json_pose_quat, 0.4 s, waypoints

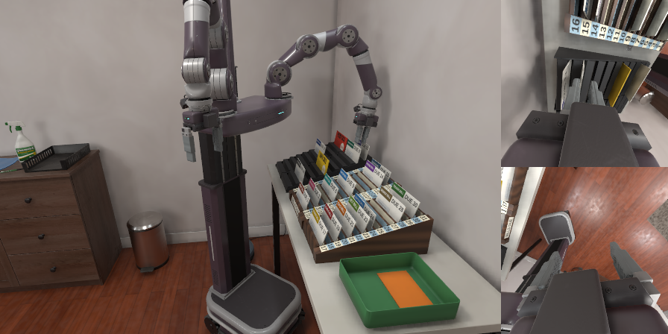R 215 -405 394, 0 0 -100, 0 -100 0, 94. L 357 424 233, -12 -13 -98, -71 -68 18, 20. Base. Camera 862 -950 671, -61 70 -37, 77 64 -5
{"right": {"position": [0.215, -0.405, 0.394], "rotation": [0.001, 1.000, 0.000, 0.001], "gripper": 0.094}, "left": {"position": [0.357, 0.424, 0.233], "rotation": [0.086, 0.916, -0.391, -0.030], "gripper": 0.020}, "base": [0.000, 0.000, 0.000]}

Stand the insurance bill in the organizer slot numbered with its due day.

{"right": {"position": [0.215, -0.404, 0.394], "rotation": [0.001, 1.000, 0.000, 0.000]}, "left": {"position": [0.310, 0.482, 0.221], "rotation": [0.084, 0.916, -0.391, -0.033]}}
